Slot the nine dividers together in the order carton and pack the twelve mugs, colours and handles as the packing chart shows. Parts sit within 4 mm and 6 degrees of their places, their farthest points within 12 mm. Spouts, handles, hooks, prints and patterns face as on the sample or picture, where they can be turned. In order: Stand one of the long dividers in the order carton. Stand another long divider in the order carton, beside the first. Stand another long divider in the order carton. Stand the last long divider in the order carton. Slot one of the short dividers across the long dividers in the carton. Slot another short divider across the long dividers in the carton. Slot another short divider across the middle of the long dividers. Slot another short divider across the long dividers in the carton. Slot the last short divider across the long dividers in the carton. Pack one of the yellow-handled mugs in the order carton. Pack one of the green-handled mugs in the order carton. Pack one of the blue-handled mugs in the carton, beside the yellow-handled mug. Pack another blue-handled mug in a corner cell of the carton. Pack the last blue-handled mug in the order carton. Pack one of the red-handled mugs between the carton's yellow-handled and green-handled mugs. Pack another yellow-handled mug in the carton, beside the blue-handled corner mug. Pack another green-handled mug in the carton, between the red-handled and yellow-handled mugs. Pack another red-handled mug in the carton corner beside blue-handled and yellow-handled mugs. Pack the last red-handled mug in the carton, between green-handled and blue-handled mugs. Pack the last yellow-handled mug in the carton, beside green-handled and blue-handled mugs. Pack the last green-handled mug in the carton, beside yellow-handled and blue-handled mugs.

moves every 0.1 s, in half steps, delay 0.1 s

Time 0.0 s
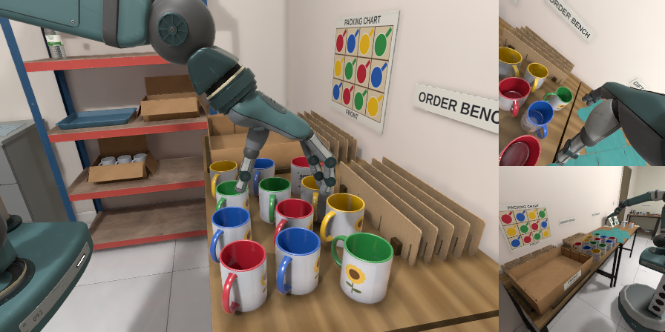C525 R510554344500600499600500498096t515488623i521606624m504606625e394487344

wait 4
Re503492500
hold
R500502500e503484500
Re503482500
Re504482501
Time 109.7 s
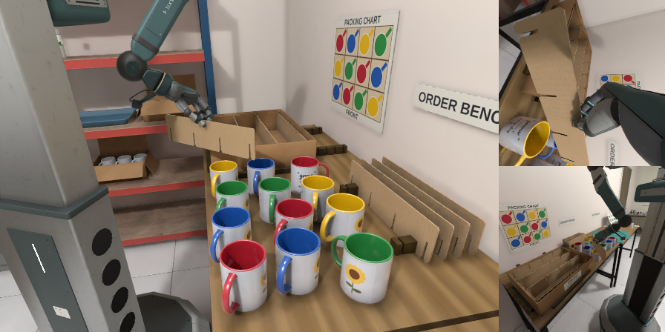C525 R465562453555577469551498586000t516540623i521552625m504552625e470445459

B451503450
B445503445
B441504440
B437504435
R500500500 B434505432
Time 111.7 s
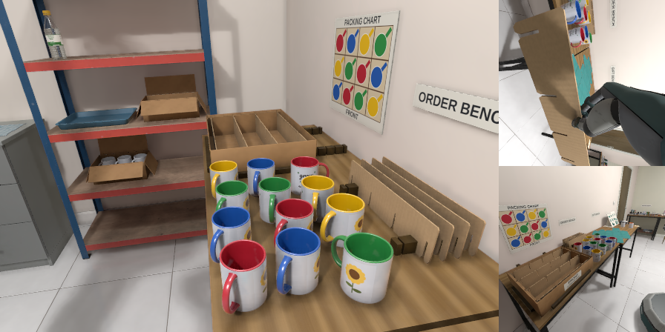C525 R381562291511577437599498514000t516540623i521552625m504552625e389445292

B493501495
B501501499
B510501500
B519501499
B528501497
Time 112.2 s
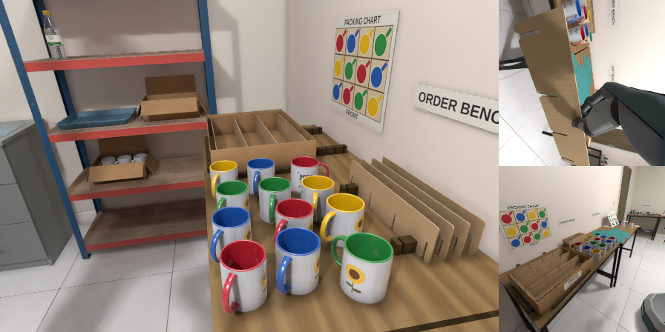C525 R382562293511577437599498515000t516540623i521552625m504552625e390445292

B535500496
B542500497
B549500500
Rt502533482m501487492 B555500503
B560500504
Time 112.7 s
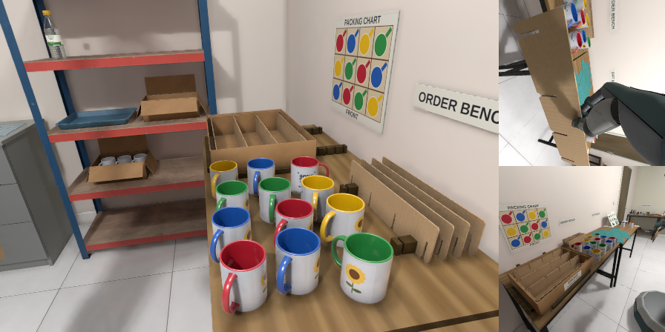C525 R404562302512577438598498517000t516540623i521552625m504552625e409445301

B564500505
B567499506
Rm504489493 B569499507
B570499509
B569500511
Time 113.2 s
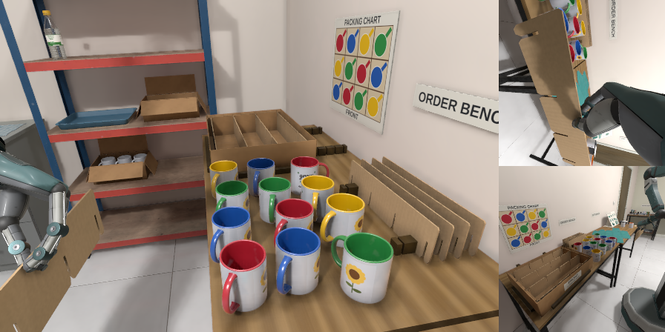C525 R442562321514577438598498521000t516540623i521552625m505552625e450445322

Rm500487492 B567500511
B564500510
B561500510
R500500500 B557500510
Ri497478488m497486492 B551500509
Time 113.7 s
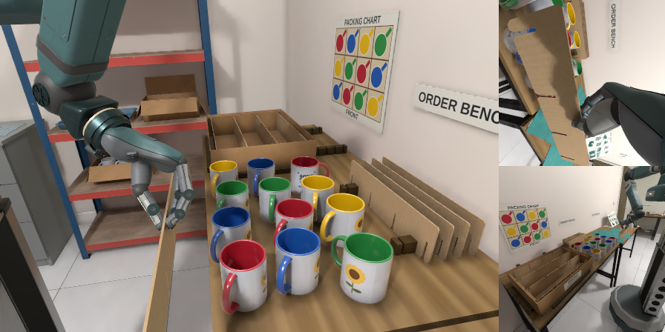C525 R472562337516577439597498524000t516540623i521552625m509552625e477445337

B544499508
B537499507
Rt503533482m502487493 B529499507
B521500507
B512499504
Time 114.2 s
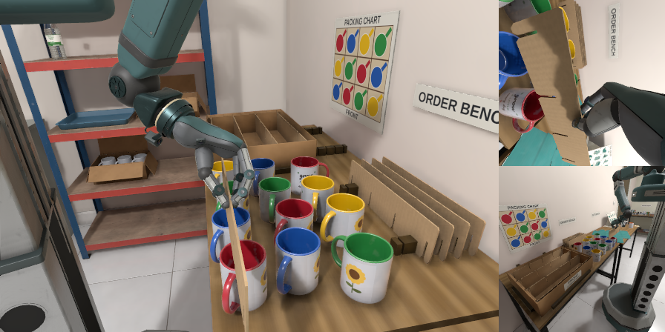C525 R492562349518577439597498526000t516540623i522552625m502551625e498445349

hold
B501499500
hold
B502499501
B504499501
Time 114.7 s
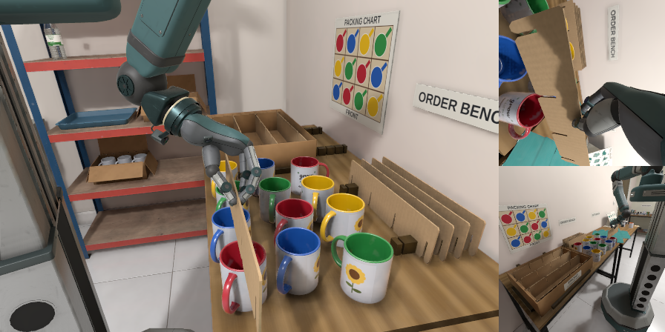C525 R494562350518577439596498527000t516540623i522552625m503552625e502445351

B505499501
B505499501
B506499502
B507499502
B507499502
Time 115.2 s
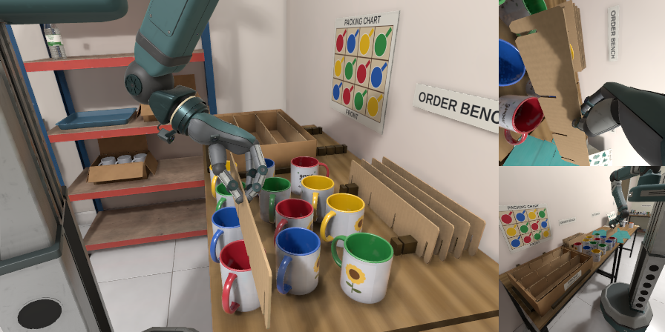C525 R496562351518577439596498527000t516540623i522552625m503552625e504445352

B508499502
B509499502
B509499503
B509500503
Ri497477488m502486492 B510500503
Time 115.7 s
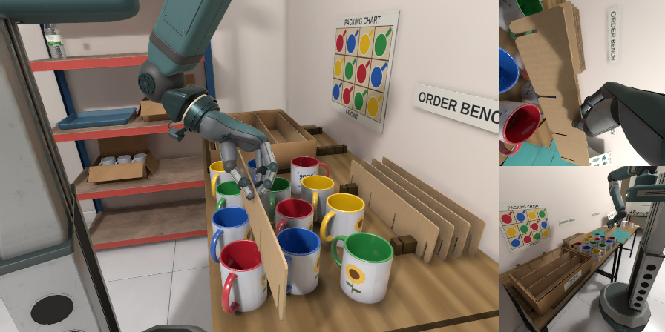C525 R501562354519577439596498528000t516540623i522552625m503552625e509445356

B511500502
B511500502
B510500503
B510500503
B511500502
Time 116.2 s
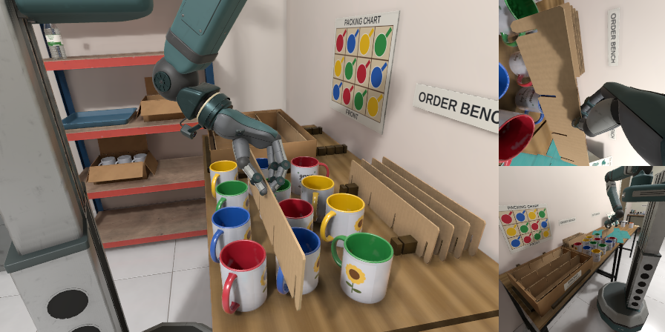C525 R506562358519577439596498528000t516540623i521552625m507552625e514445359

B511500501
B510500502
B510500502
B510500502
B509500501
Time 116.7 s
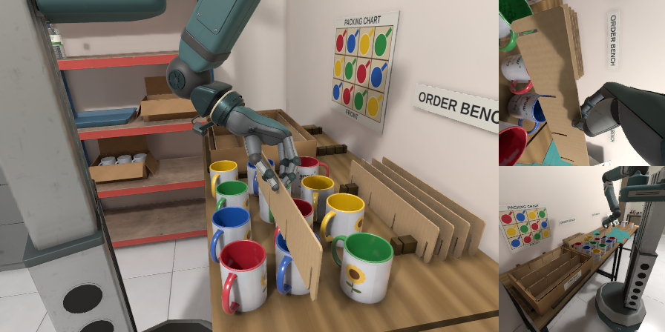C525 R511562361520577440596498529000t516540623i521552625m507552625e519445362

B509500501
B509500501
B508500501
B507500501
B506500501
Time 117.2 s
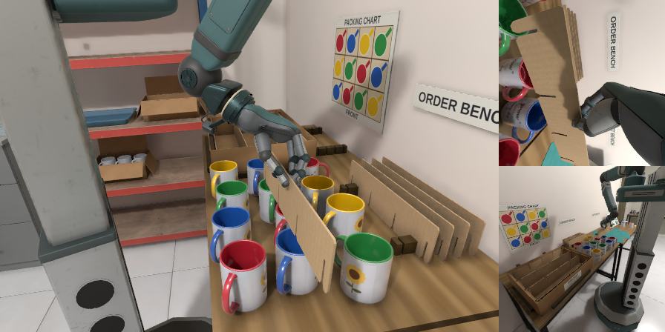C525 R515562364520577440596498529000t516540623i521552625m507552625e523445365

Rt503532483m498485491 B505500500
B504500500
B504500500
B503500500
hold
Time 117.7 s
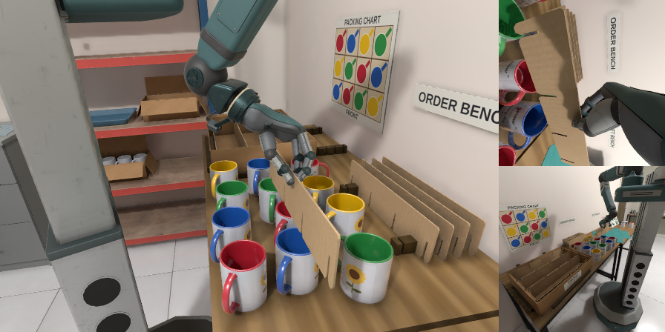C525 R518562365520577440595498530000t516540623i521552625m505551625e526445367

B501499499
hold
hold
B500500500
hold
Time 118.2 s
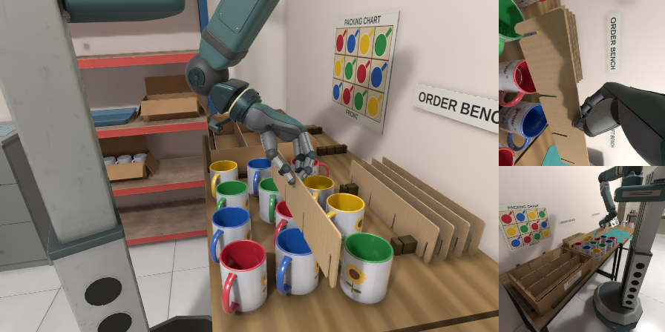C525 R518562365520577440595498530000t516540623i521552625m505551625e526445367

hold
hold
hold
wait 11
B495500500
B483500500
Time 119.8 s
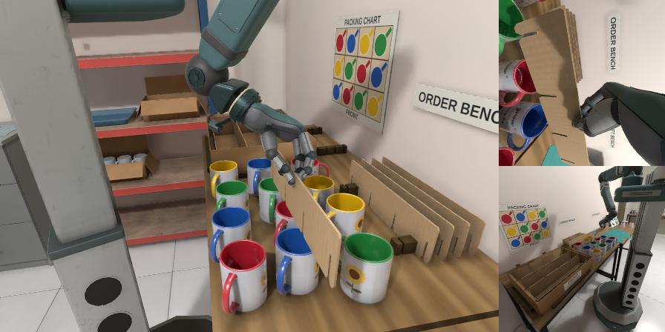C525 R518562365520577440595498530000t516540623i521552625m505551625e526445367

B468500499
B455500497
B447500497
B446501497
B450501498
